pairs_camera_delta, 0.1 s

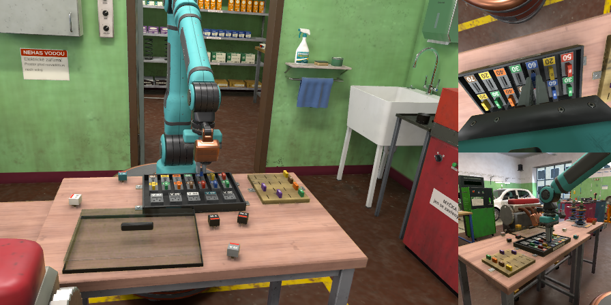R -86 51 1177, -7 93 35, 98 -1 22, 7. Camera 532, 7 -93 -36

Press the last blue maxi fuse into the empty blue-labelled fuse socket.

position x=+0 y=+2 z=+1 grip=-7
